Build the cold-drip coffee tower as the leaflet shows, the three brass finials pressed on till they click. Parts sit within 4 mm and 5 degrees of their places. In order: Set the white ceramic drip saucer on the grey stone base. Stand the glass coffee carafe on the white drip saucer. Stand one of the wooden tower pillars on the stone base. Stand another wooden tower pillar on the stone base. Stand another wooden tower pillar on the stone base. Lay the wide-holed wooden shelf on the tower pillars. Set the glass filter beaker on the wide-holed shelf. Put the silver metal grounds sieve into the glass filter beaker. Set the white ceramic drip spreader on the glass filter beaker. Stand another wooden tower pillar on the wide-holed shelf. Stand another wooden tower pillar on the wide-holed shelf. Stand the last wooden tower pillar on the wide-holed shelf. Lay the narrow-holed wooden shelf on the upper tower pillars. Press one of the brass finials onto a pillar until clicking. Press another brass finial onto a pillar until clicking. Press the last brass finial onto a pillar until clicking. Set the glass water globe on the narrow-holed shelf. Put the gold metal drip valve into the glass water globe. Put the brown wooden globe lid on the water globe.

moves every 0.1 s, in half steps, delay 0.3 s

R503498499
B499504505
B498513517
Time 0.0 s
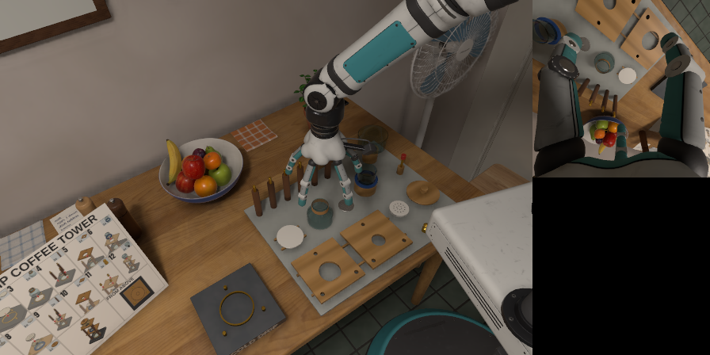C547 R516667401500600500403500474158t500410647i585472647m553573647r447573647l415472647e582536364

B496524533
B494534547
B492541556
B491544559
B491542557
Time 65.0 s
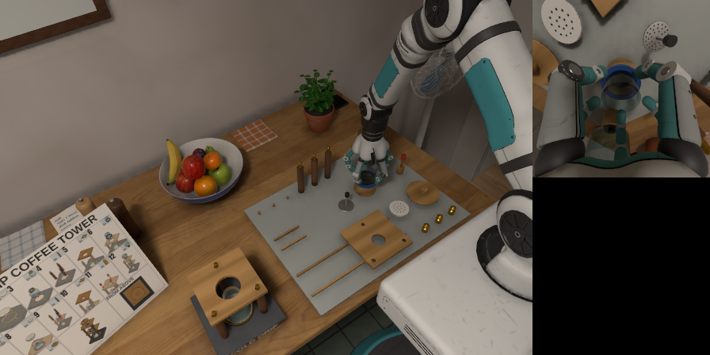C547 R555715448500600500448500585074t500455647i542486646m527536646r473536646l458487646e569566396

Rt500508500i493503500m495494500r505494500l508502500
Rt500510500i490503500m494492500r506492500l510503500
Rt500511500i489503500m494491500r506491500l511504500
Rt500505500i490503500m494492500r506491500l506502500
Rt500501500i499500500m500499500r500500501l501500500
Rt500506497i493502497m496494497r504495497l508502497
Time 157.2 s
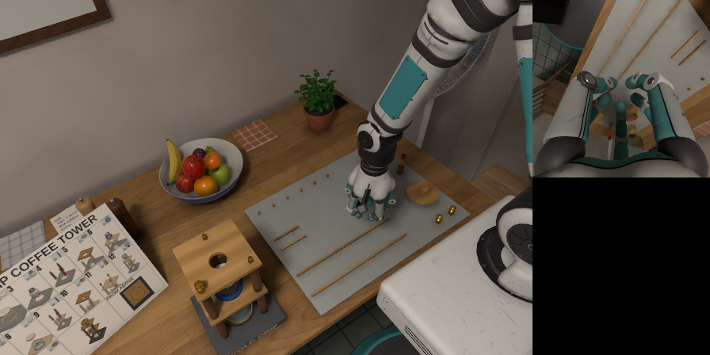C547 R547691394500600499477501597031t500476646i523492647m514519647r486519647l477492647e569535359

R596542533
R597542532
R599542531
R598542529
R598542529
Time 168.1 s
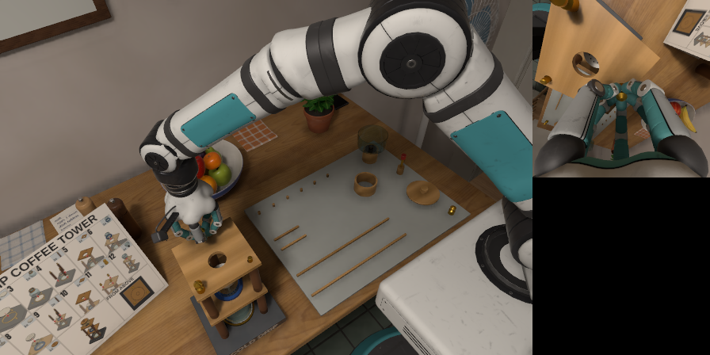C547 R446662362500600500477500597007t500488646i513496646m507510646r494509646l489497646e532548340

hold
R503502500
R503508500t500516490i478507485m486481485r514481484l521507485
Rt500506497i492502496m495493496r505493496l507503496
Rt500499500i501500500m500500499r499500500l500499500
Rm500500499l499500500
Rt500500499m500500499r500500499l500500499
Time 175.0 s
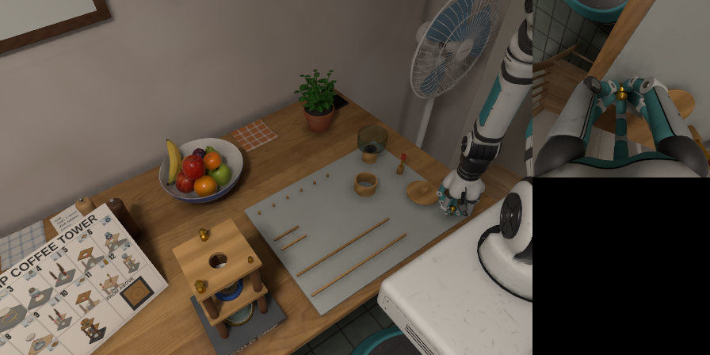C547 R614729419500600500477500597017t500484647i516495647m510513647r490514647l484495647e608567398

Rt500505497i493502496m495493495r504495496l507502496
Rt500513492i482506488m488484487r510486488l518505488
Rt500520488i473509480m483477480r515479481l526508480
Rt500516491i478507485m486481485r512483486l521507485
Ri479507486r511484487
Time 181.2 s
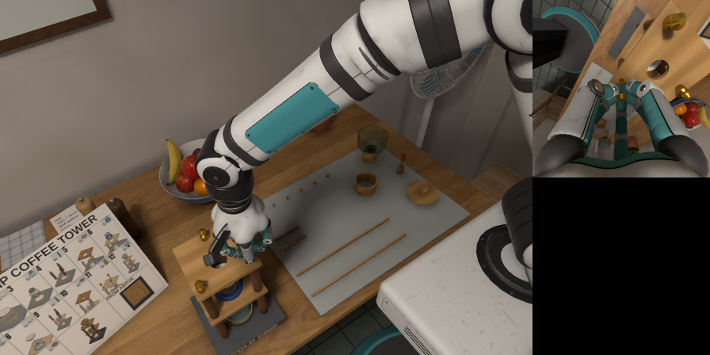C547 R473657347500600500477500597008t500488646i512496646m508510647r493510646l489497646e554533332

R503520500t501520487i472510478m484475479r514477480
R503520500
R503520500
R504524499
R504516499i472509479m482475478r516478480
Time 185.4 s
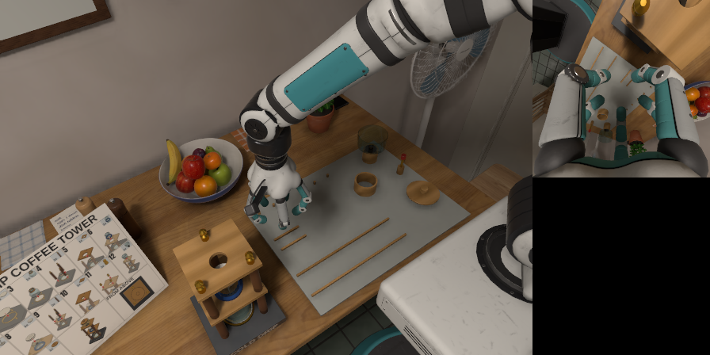C547 R491657374500600499477501597066t500458647i539487647m524533647r476533646l461487647e562531339

R564530590t500489500i511496500m507510500r493509500l489496500
R563530588t500489500i511497500m507510500r493510500l489497500
R561528589i508498500l492498500
R563528588
R563530588
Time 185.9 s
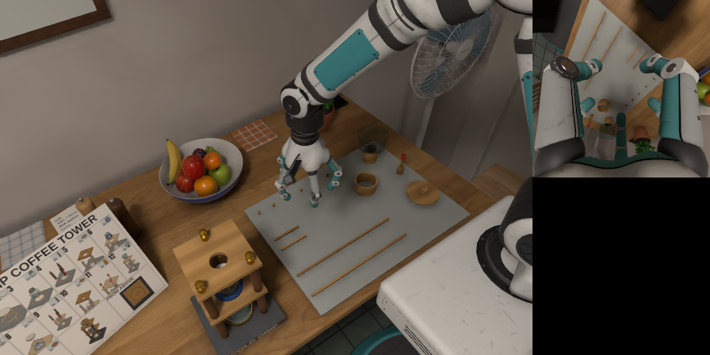C547 R506665396500600499477501597098t500442647i554482647m533546647r467546647l446482647e563533348

R563530588
R563530588
R563530588
R563530588
R563530588
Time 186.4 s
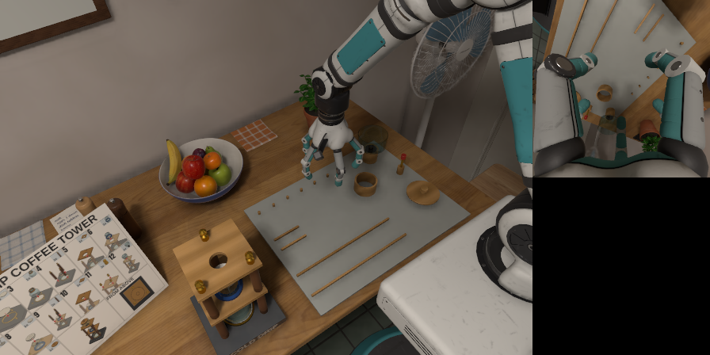C547 R523674420500600499477501597113t500435647i561480647m538552647r462552647l439480647e563538362

R563530588
R563528588
R562528586
R562530587
R562530587
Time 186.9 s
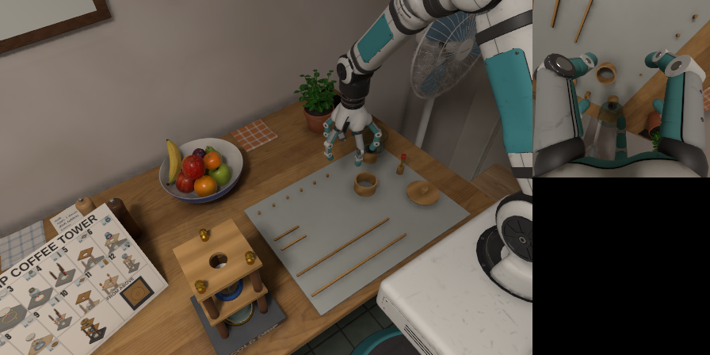C547 R539682445500600499477501597113t500435647i561480647m538552647r462553647l439480647e567547379

R562530587
R560532585
R557536580
R541540557
R524538530
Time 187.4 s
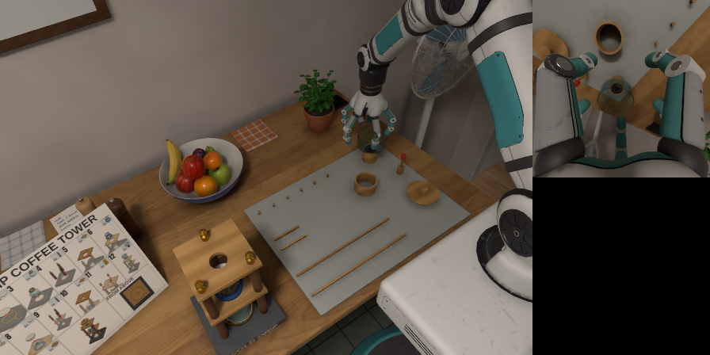C547 R556691469500600499476501597113t500435647i561480647m538552647r462553647l439480647e573561394

R509522511
R503506500
hold
hold
hold
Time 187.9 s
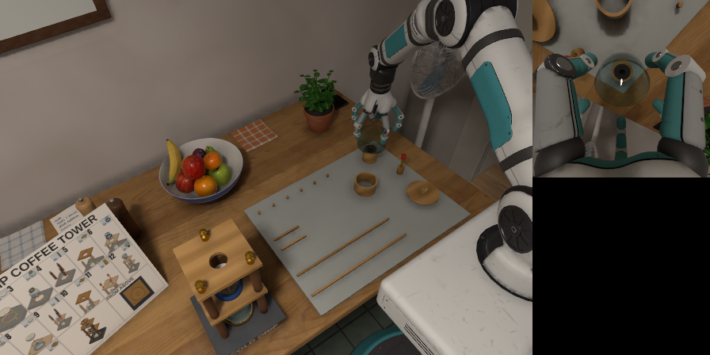C547 R565700482500600499477501597113t500435647i561480647m538552647r462553647l438480647e577574403

hold
R499498498
hold
R499498498
hold
R500498497
hold
R500508497
R502524499
R500534500
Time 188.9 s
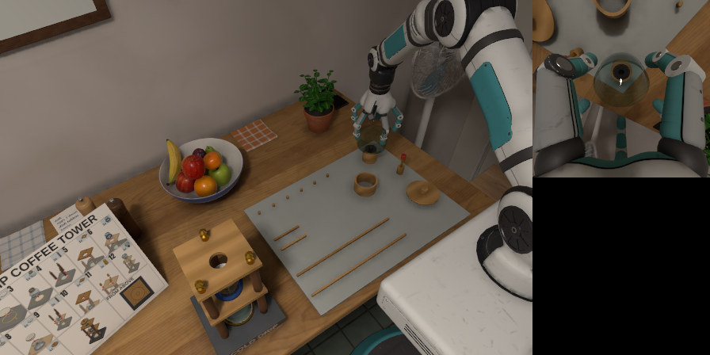C547 R564700482500600500477500597113t500435647i561480647m538552647r462553647l438480647e577574403

R500534500
R500524497
hold
hold
Rt500503500i499500500m499499500r501498500l501500500
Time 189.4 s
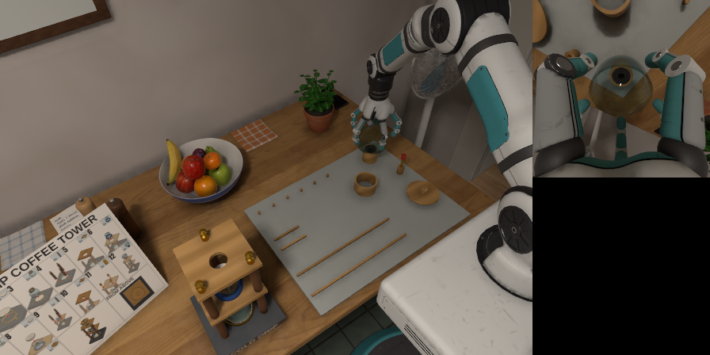C547 R564707482500600500477500597113t500435647i561480647m538552647r462553647l438480647e577579405

Rt500506500i495501500m497496500r503496500l505501500
Rt500509500i492502500m495493500r505493500l508502500
Rt500510500i490503500m494491500r506491500l510503500
Rt500509500i489504500m493491500r507491500l511504500
Rt500500499i499501500m499499500r501499500l501501500
Rt500506499i492503499m495493499r505493499l508503499
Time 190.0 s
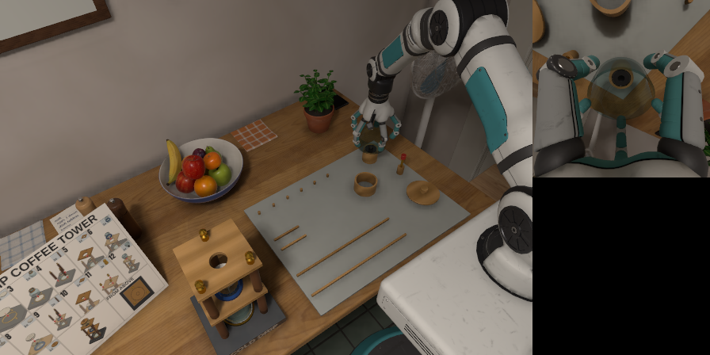C547 R564708482500600500477500597104t500441647i557481647m536549647r465549647l442481647e576579405

Rt500513498i482506497m489485497r511485497l517505497
Rt500517497i476508495m486480495r514480495l523507495
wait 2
R502478499i478507495
R500454497
R499424496
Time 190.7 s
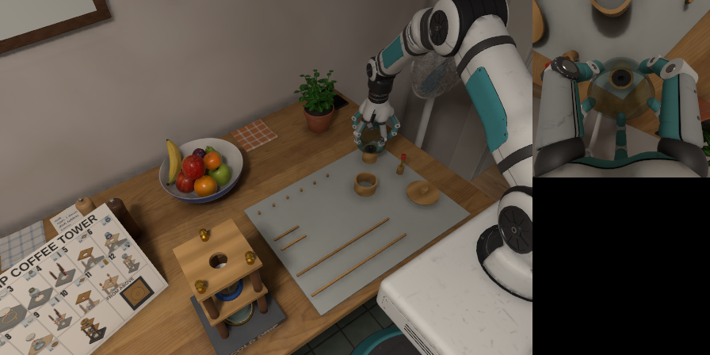C547 R564708482500600500477500597091t500446647i551483647m531543647r469543647l449483647e576579405

R493406488
R474410467
R454430442
R440446428
R438454422
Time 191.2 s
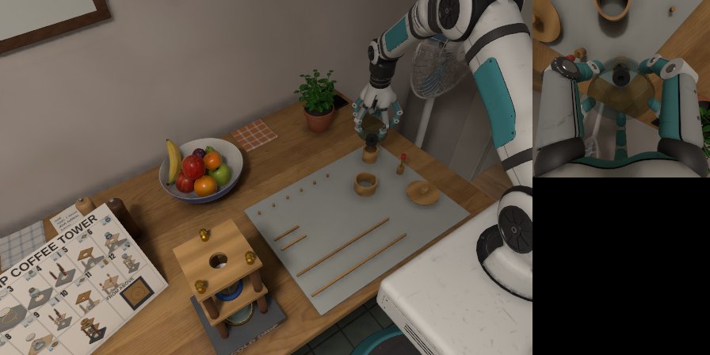C547 R563692481500600500477500597091t500446647i551483647m531543647r469543647l449483647e577570401

R436458420
R436460420
R435460419
R435458419
R436458420i477506495m488481495r514482495
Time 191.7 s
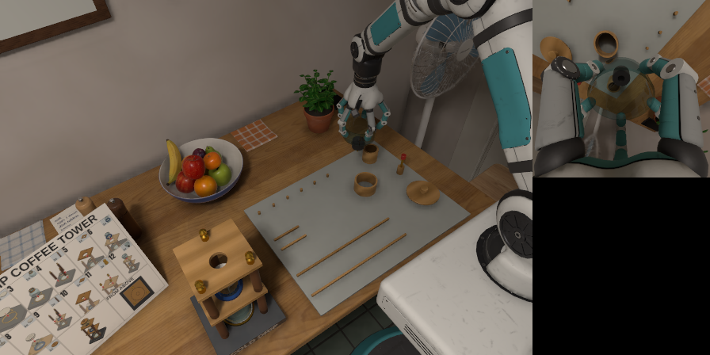C547 R547679461500600501477500597091t500446647i551483647m531543647r469543647l449483647e571553386

R438458419
R438460419
R437460422
R437460422
R436458420
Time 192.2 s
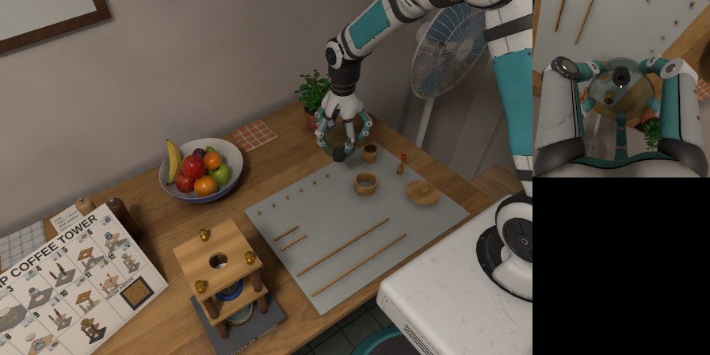C547 R529669439500600501477500597091t500446647i551483647m532543647r469543646l449483647e566542371

R436458420
R437458422
R439460421
R437460422
R437458422
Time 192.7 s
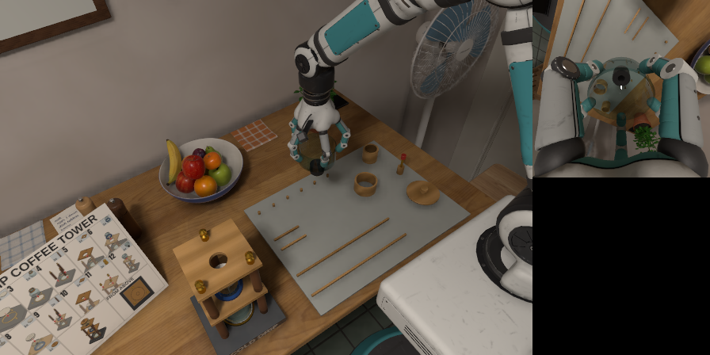C547 R509657415501600500477500597091t500446647i551483647m532543647r469543646l449484647e564534353

R437458422
R437458422
R439460421
R439458421r513482495l522505495
R437458422
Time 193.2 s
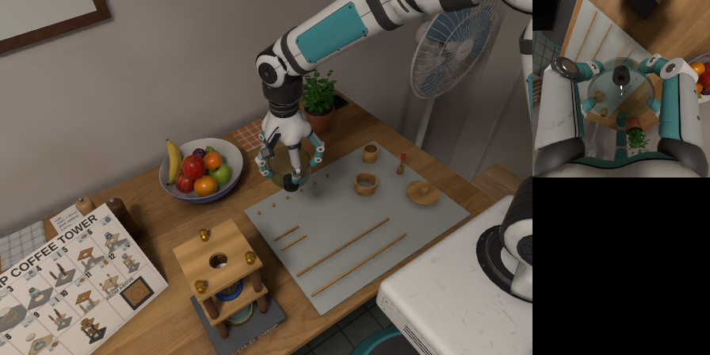C547 R494648396501600500477500597091t500446647i551483647m532543647r469543646l449484647e563532345

R436462420
R436466420
R435476419
R435484416
R435492416
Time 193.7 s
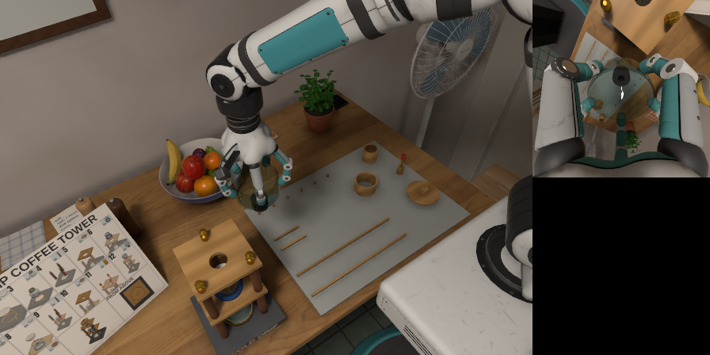C547 R476638374501600500477500597091t500446647i551483647m532543647r469543646l449483647e561531338

R439492421
R450494435
R465494453
R484494477
hold
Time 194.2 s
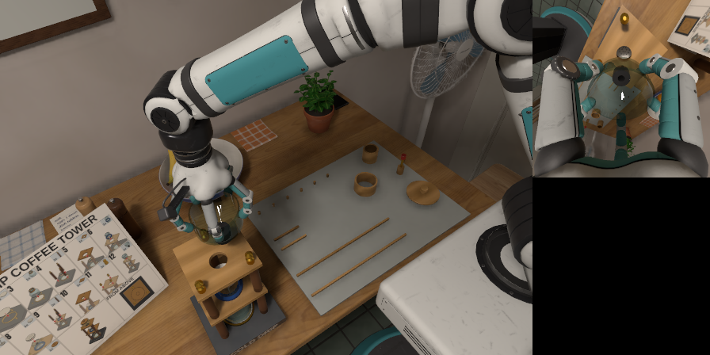C547 R458635353501600500477500597091t500446647i551483647m532543647r469543646l449483647e552534333

hold
hold
hold
hold
R504496499
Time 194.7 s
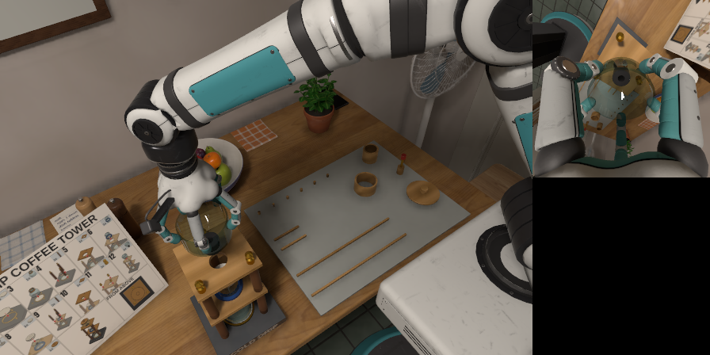C547 R454635348500600500477500597091t500446647i551483647m532543647r469543646l449483647e549536332

hold
R506496501
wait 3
R503514498
R503530498
R503532497
R504524499
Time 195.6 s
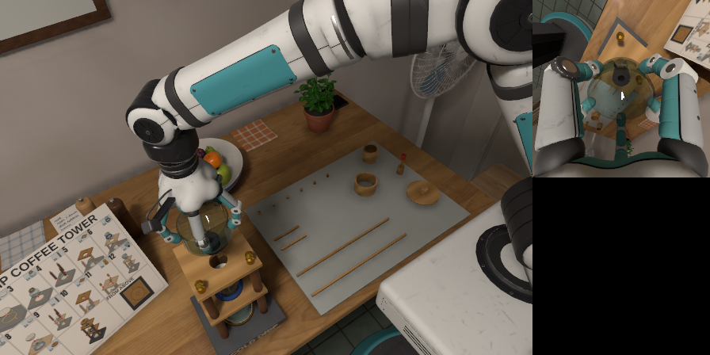C547 R455635348500600500477500597091t500446647i551483647m532543647r469543646l449483647e549535332

R504518499
R503516500m489480495r512482495
R503514500
R504512499
R504506499
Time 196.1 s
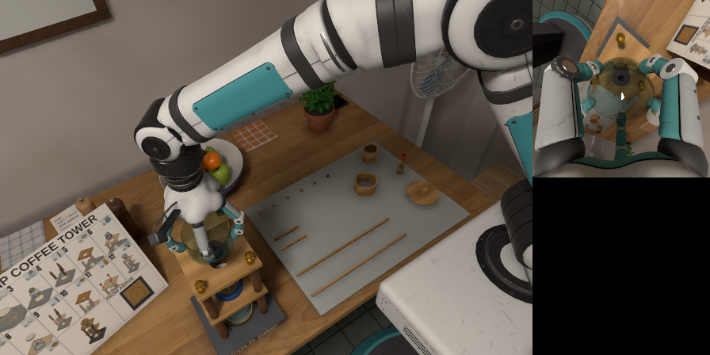C547 R455643348500600500477500597091t500446647i551483647m532543647r469543646l449483647e546537332

hold
hold
R502512499
R502530499
R504538499
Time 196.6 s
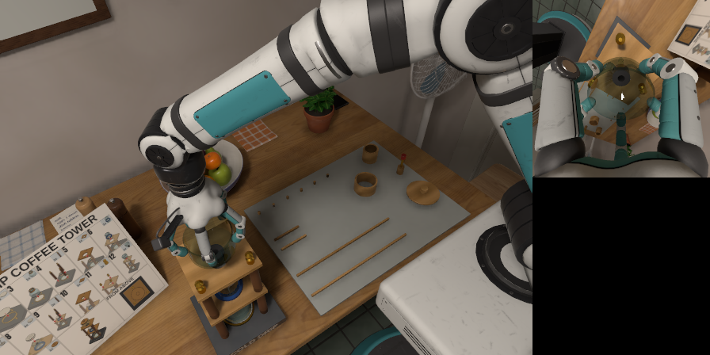C547 R455646348500600500477500597091t500446647i551483647m532543646r469543646l449483647e545538333

R504540499t500513498i483505496m491486497r509487497l516504497
R503518500t500504499i494502499m497495499r503496499l506501499
Rt500499500i500500501m500501500r499500500l499500500
Ri500500501
Ri501500500m501500500r500501500
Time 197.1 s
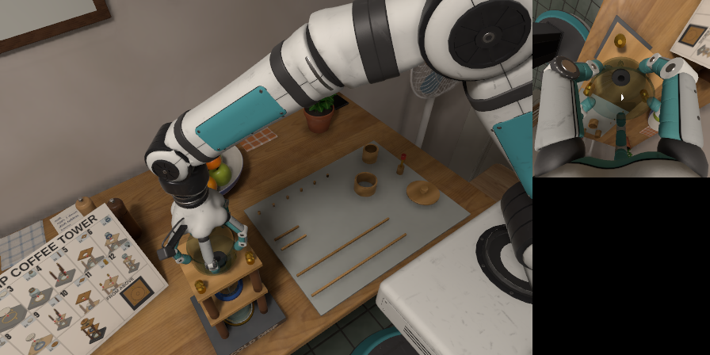C547 R455654348500600500477500597091t500446647i552482646m532543646r469542646l449483646e542540333

Rt500499500m501500500r500501500l499500500
Rt500497500i502499500m502502500r498502500l497499500
Rt500494500i505499500m504506500r496506500l494498500
Rt500496500m503505500r496505500
Ri503500499m501503500r498503500l497499500
R503496500l499500500
R503478500
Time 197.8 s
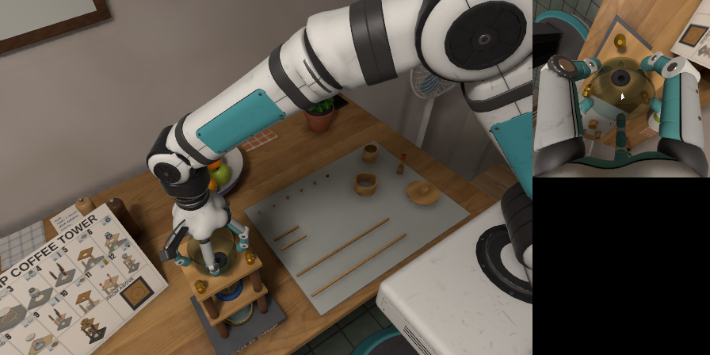C547 R455654348500600500477500597100t500441647i555481647m535546646r466546646l445481647e542540333

R508460504t500502500i498501500m498498500r502498500l502501500
R525448518t500505500i495502500m496496500r504495500l505502500
R547448537t500509500i492503500m495493500r505493500l508503500
R567464554t500510500i490503500m494492500r506491500l510504500
R580484564t500511500i489503500m493491500r507491500l511504500
